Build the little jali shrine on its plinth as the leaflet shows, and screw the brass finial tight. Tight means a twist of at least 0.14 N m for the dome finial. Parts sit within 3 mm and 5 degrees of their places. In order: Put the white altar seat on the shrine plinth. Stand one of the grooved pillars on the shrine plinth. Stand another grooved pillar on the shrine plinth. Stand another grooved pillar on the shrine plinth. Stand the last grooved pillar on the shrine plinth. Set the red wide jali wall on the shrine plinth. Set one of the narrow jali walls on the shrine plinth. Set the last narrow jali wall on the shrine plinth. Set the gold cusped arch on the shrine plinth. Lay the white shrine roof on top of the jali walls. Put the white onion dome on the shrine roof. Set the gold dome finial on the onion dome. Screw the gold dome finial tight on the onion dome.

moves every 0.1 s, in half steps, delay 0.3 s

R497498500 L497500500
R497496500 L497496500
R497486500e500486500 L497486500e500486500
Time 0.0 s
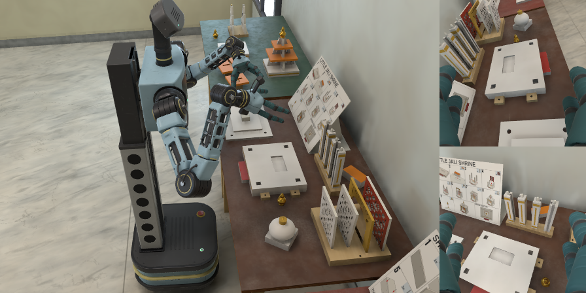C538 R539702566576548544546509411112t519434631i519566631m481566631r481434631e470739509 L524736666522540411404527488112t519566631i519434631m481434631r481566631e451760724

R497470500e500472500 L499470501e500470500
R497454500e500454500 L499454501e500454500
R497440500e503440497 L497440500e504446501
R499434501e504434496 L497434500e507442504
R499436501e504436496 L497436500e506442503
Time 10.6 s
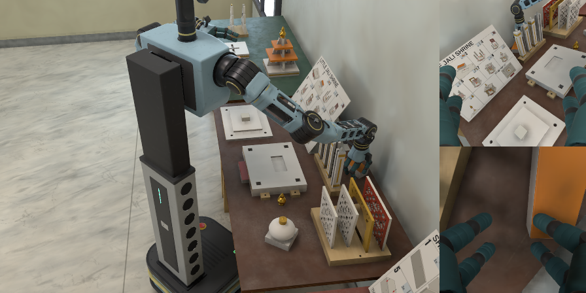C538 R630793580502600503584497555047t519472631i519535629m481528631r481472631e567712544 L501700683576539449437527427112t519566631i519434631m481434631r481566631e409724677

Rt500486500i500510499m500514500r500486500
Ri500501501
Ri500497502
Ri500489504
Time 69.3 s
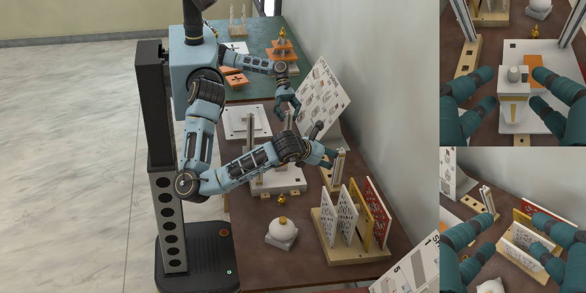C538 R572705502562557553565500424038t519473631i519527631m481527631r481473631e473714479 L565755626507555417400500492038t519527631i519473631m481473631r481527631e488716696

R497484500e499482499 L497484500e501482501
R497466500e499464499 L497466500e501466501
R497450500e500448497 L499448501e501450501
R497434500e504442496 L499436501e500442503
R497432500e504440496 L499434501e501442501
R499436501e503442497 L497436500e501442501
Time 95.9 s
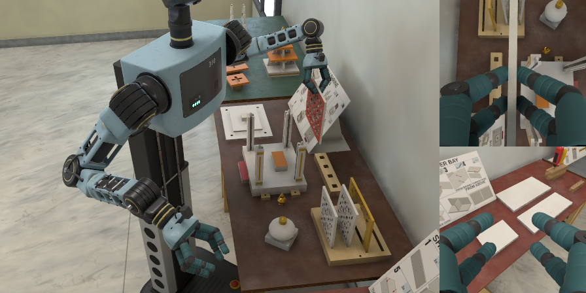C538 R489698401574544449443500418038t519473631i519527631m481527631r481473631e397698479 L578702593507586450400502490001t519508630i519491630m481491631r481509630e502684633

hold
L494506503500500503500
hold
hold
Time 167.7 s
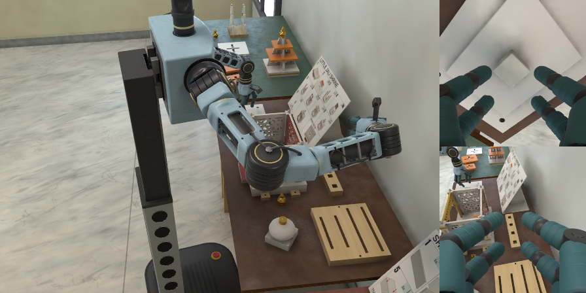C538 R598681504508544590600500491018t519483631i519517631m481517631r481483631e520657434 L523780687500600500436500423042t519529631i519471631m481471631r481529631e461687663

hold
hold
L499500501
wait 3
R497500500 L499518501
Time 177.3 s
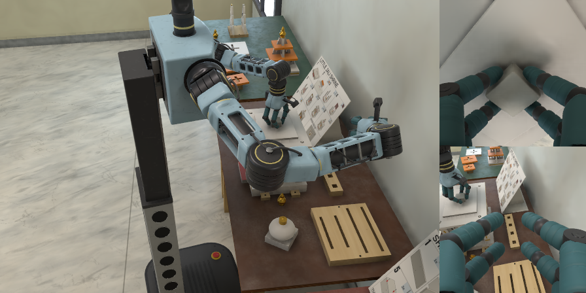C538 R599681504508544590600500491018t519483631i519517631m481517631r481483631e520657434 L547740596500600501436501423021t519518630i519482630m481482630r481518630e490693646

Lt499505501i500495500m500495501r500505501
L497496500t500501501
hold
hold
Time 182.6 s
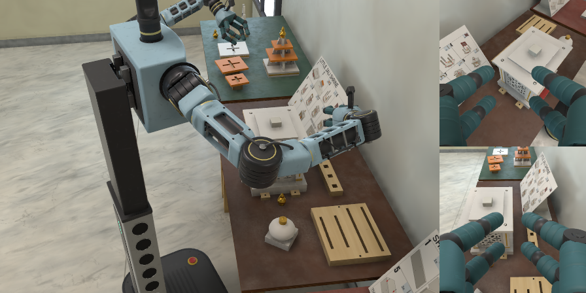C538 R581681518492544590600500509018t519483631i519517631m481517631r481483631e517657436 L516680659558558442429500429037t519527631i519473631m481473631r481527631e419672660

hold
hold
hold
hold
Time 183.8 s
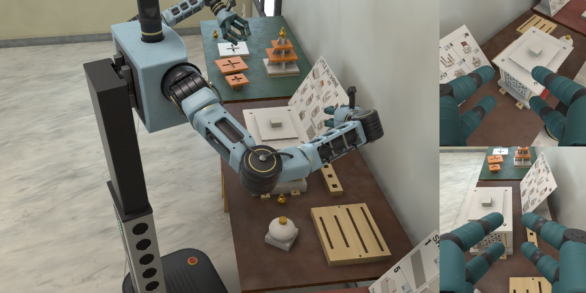C538 R582681519492544590600500509018t519483631i519517631m481517631r481483631e517667439 L517680659558558442429500429037t519527631i519473631m481473631r481527631e419672660

R456588477493516502500t500466500i500536500m500536500r500464500e435532474
R446606470490520502500e419528467
R440620468487522502500t500486499
R437624468487522502500i500507499m500507499r500493499
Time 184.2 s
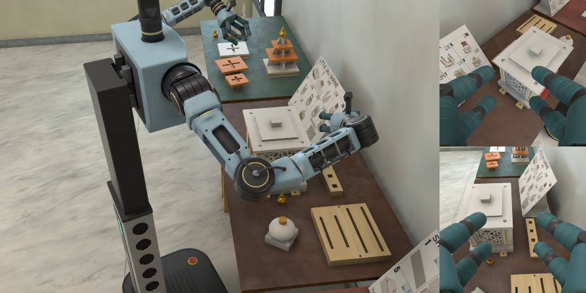C538 R579689517496545589600501504073t519454632i519543632m481543632r481457632e511676439 L517680659558558442429500429037t519527631i519473631m481473631r481527631e419672660

R437628468489522503500
R437628468489524503500
R437628468486524504500
R437626468486524504500
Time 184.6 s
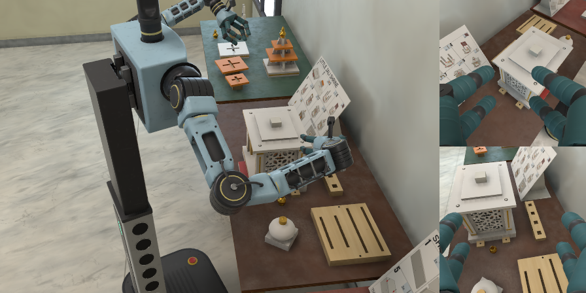C538 R570709512507551586600501491102t519441631i519559631m481559631r481441631e495681435 L517680659558558442429500429037t519527631i519473631m481473631r481527631e419672660

R437626468486522504500e424514501
R437628468487524502500e428512505
R437628468487524502500e431514511
R437628468487524502500
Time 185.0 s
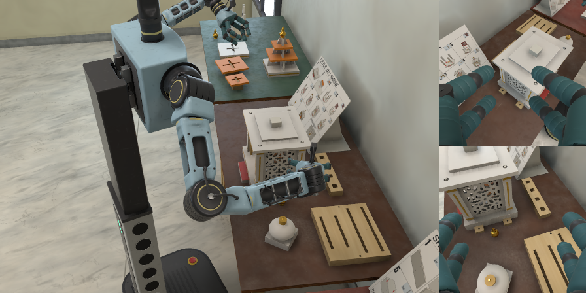C538 R561730507518556581597502477103t519440631i519559631m481559631r481441631e481685435 L517680659558558442429500429037t519527631i519473631m481473631r481527631e419672660

R439626466486524504500
R439628469486524504500
R439626469488522505500
R442618472489522503500
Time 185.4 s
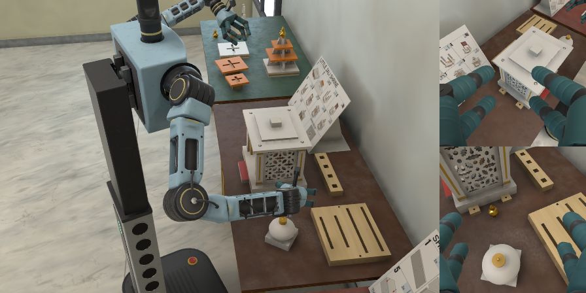C538 R551751501527562574593501464103t519440631i519559631m481559631r481441631e469688437 L517680659558558442429500429037t519527631i519473631m481473631r481527631e419672660

R452598476490518502500
R462574482492514500500
R477544487
R487522494496504502500
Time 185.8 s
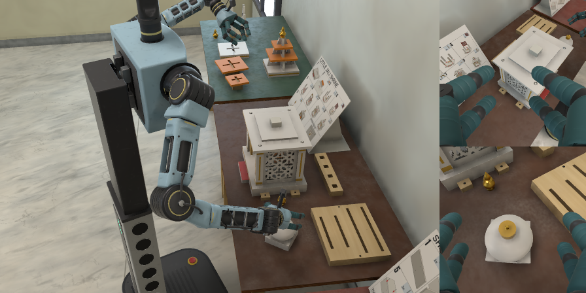C538 R543771497535566566588501453103t519440631i519559631m481559631r481441631e462693443 L517680659558558442429500429037t519527631i519473631m481473631r481527631e419672660

hold
hold
hold
hold
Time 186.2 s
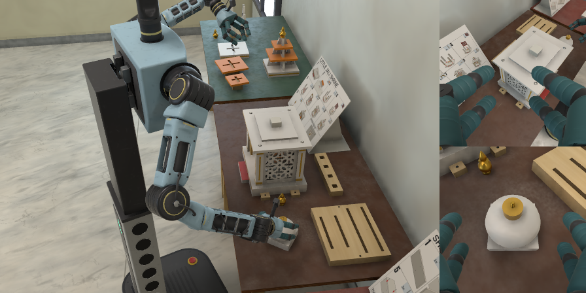C538 R540777495537568563587500450103t519440631i519559631m481559631r481441631e460694445 L517680659558558442429500429037t519527631i519473631m481473631r481527631e419672660

hold
R508518510501500499500
R515538522
R520554532
R520556534
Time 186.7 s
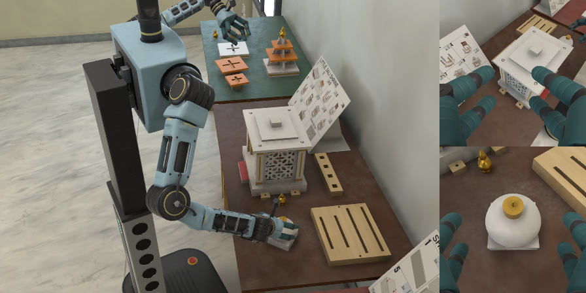C538 R540777495537569563587500450103t519440631i519559631m481559631r481441631e460694445 L517680659558558442429500429037t519527631i519473631m481473631r481527631e419672660

R519554533500500500500
R516548528
R509534519
R506520511
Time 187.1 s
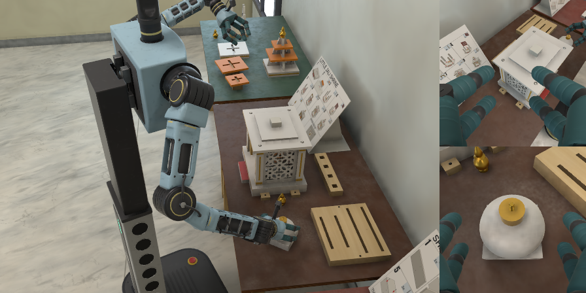C538 R543785500537568564587500450103t519440631i519559631m481559631r481441631e465701452 L517680659558558442429500429037t519527631i519473631m481473631r481527631e419672660

hold
hold
R499502499
Rt500507500i500494500m500494500r500507500
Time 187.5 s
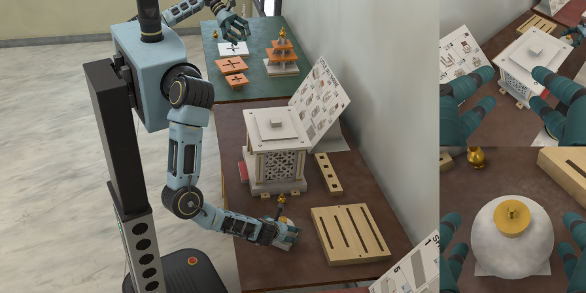C538 R545790504537568564587500450103t519440631i519559631m481559631r481441631e468704456 L517680659558558442429500429037t519527631i519473631m481473631r481527631e419672660

Rt500513500i500488500m500488500r500513500
Rt500512500i500488500m500488500
Rt500512500i500488500m500488500r500512500
Rt500505500i500489500m500489500r500504500
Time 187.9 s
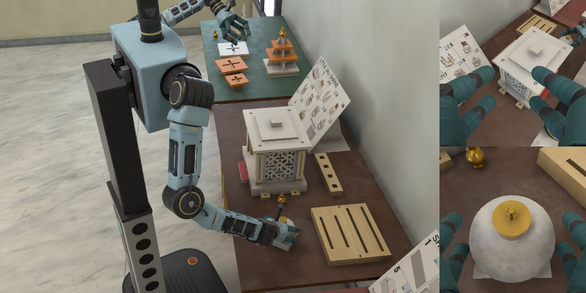C538 R545791504537568564587500450092t519446631i519555631m481555631r481446631e468704456 L517680659558558442429500429037t519527631i519473631m481473631r481527631e419672660

Rt500501500i500495500m500501500r500499500
Rt500506500i500493500m500491500r500510500
Rt500516499i500479499m500477499r500526499
Rt500526497i500464494m500462494r500540494
Rt499527497i500461493m500459493r500541493
Rt499525497m500459493
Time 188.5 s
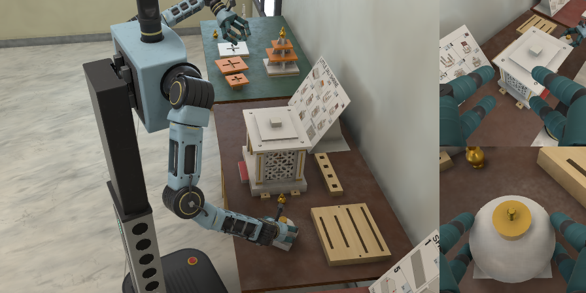C538 R545791504537568564587500450073t519456631i519545631m481547631r481453631e468704456 L517680659558558442429500429037t519527631i519473631m481473631r481527631e419672660

Ri500460492
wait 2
R500480497
R500458500
R499434510500498500500
R498416523500496500500
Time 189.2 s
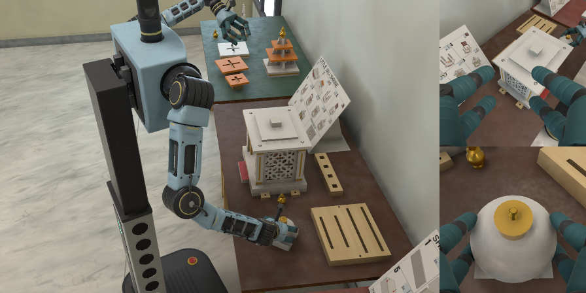C538 R545790504537568564587500450071t519457631i519545631m481547631r481454631e468704456 L517680659558558442429500429037t519527631i519473631m481473631r481527631e419672660

R498402544501490499500
R500392562501488499500
R501386574503484500500
R503382578503484500500
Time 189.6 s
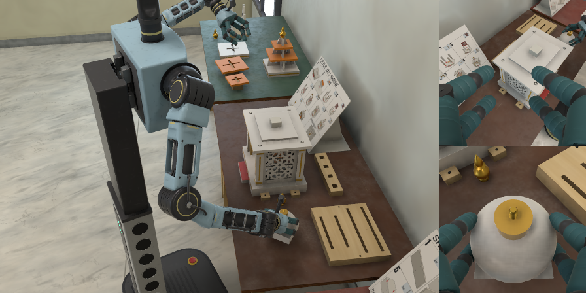C538 R545778507536568564587500452071t519457631i519545631m481547631r481454631e466699449 L517680659558558442429500429037t519527631i519473631m481473631r481527631e419672660

R501382579503484500500
R501382579501484499500
R501382579500484500500
R501382579500484500500
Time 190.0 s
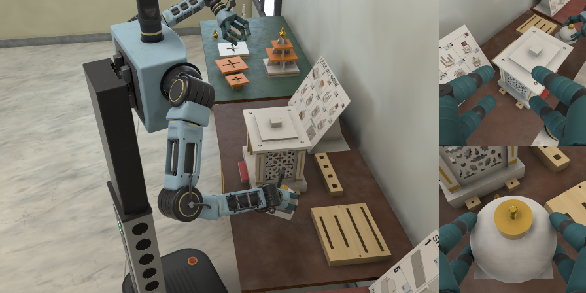C538 R546760519530568567591500459071t519457631i519545631m481547631r481454631e468696445 L517680659558558442429500429037t519527631i519473631m481473631r481527631e419672660

R503382578501484501500
R501384579503484500500
R501386582503482500500
R502394588501482499500
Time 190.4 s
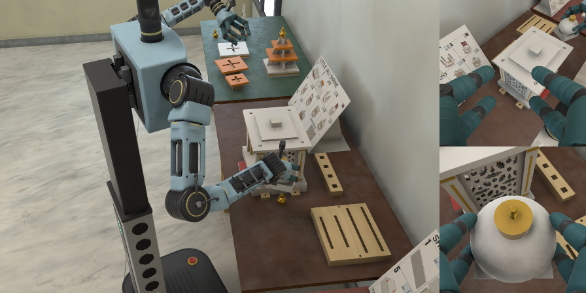C538 R546741533524569569595500467071t519457631i519545631m481547631r481454631e474697445 L517680659558558442429500429037t519527631i519473631m481473631r481527631e419672660

R502408599501480499500
R503426613501476499500
R503450624503474500500
R504470633500472500500
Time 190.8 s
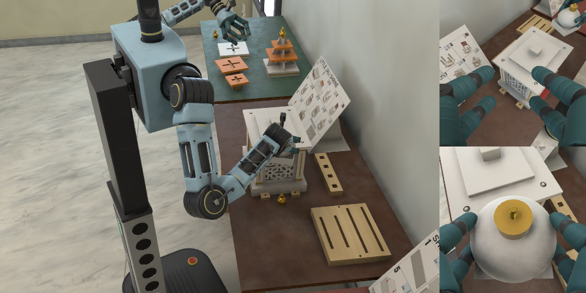C538 R546724547517568571597500477071t519457631i519545631m481547631r481454631e487701451 L517680659558558442429500429037t519527631i519473631m481473631r481527631e419672660

R504484636500472500500
R503490637501472499500
R501494636503472500500
R501498627503474500500
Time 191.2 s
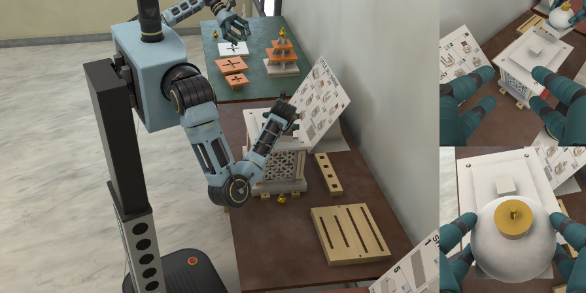C538 R547718569506569573600500491071t519457631i519545631m481547631r481454631e503704468 L517680659558558442429500429037t519527631i519473631m481473631r481527631e419672660

R499514599501480499500
R499526567501486499500
R497526533
hold
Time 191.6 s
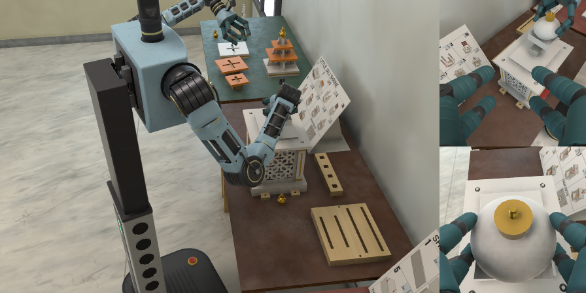C538 R547718590496568573600500506071t519457631i519545631m481547631r481454631e512704487 L517680660558558442429500429037t519527631i519473631m481473631r481527631e419672660

hold
hold
hold
hold
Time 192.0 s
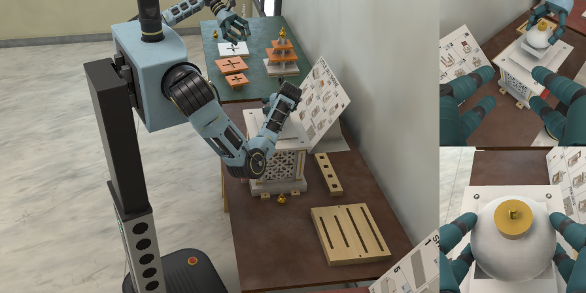C538 R547722594494568573600500509071t519457631i519545631m481547631r481454631e512704490 L517680659558558442429500429037t519527631i519473631m481473631r481527631e419672660

R499508499503500500500
R499516499506500500500
R499520499
R500520497
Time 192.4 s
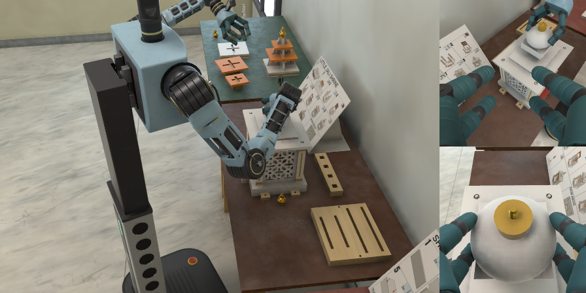C538 R547722594494568573600500509071t519457631i519545631m481547631r481454631e512704490 L517680660558558442429500429037t519527631i519473631m481473631r481527631e419672660

R500522497
R498526496
R497528497
R497526497
